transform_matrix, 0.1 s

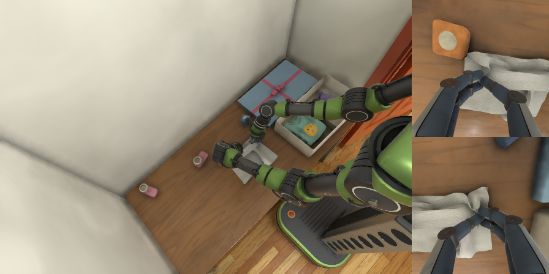R 518 100 42, 0 0 -100, 2 -100 0, 0, tips 0 -4 145, 12 5 146, -12 6 145. L 515 256 42, 0 0 -100, 2 -100 0, 0, tips 0 8 145, 12 -3 146, -12 -1 146. Base. Camera 155 529 1257, 42 -18 -89, -65 -75 -15
right matrix: 1.000 0.017 0.002 0.518 0.017 -1.000 -0.002 0.100 0.002 0.002 -1.000 0.042; gripper: 0.000; thumb: 0.000 -0.004 0.145; index: 0.012 0.005 0.146; middle: -0.012 0.006 0.145
left matrix: 1.000 0.018 0.001 0.515 0.018 -1.000 0.000 0.256 0.001 0.000 -1.000 0.042; gripper: 0.000; thumb: 0.000 0.008 0.145; index: 0.012 -0.003 0.146; middle: -0.012 -0.001 0.146
base: 0.000 0.000 0.000

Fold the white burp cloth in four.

right matrix: 1.000 0.018 0.001 0.518 0.018 -1.000 -0.004 0.099 0.001 0.004 -1.000 0.040; thumb: 0.000 0.019 0.131; index: 0.012 -0.012 0.137; middle: -0.012 -0.010 0.138
left matrix: 1.000 0.018 0.001 0.514 0.018 -1.000 0.001 0.256 0.001 -0.001 -1.000 0.040; thumb: 0.000 -0.015 0.133; index: 0.012 0.014 0.138; middle: -0.012 0.016 0.137
